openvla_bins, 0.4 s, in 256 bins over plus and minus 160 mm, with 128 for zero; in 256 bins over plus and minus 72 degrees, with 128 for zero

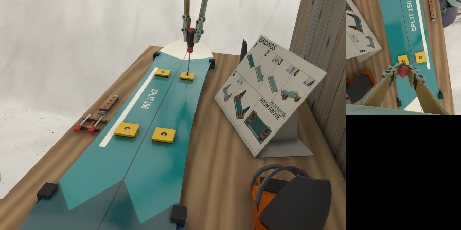R 78 -326 1305, -8 90 42, -87 -27 41, 32. Base. Camera 483, 7 -89 -46

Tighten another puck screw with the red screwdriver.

127 121 124 130 97 112 34 128 128 128
